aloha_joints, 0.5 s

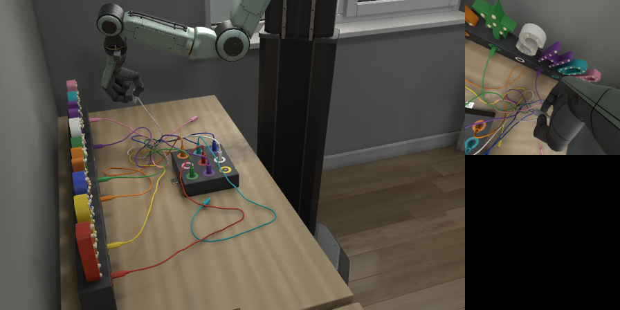R joints 66 21 89 -15 -109 3, 234 -452 218, -34 50 -79, 8 -83 -56, 0, tips 23 42 128, 24 67 131, 8 54 75, -14 52 67. Torso joints 827. Base. Camera 1432 187 840, -82 -22 -53, -26 97 -1
[1.159, 0.361, 1.553, -0.266, -1.904, 0.055, 0.00, 0.023, 0.042, 0.128, 0.024, 0.067, 0.131, 0.008, 0.054, 0.075, -0.014, 0.052, 0.067, 0.827, 0.000, 0.000, 0.000]

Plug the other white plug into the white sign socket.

[1.100, 0.427, 1.451, -0.272, -1.903, 0.494, 0.00, 0.026, 0.060, 0.118, 0.028, 0.050, 0.120, 0.008, 0.054, 0.076, -0.014, 0.052, 0.067, 0.827, 0.000, 0.000, 0.000]
